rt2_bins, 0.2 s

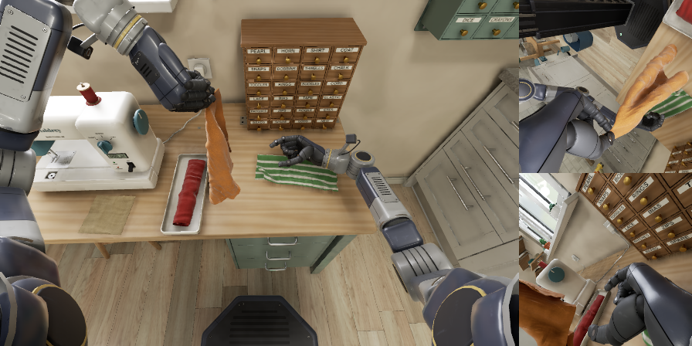R 545 -55 372, -30 95 -8, 95 30 0, 39, tips 15 9 124, 15 84 126, 6 44 75, -10 40 66, -21 39 60. L 473 95 633, 52 -64 -57, 83 22 51, 0, tips 15 -40 123, 17 -54 124, 6 -45 63, -10 -43 56, -22 -42 51. Base. Head 0 55. Camera 106 0 903, 57 0 -82, 0 -100 0

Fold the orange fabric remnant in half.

0 124 129 128 128 128 137 150 128 128 128 128 128 128 128 128 128 128 128 128 128 128 128 123 124 128 128 126 115 255 128 128 128 128 128 128 128 128 128 128 128 128 128 128 128 128 128 128 128 128
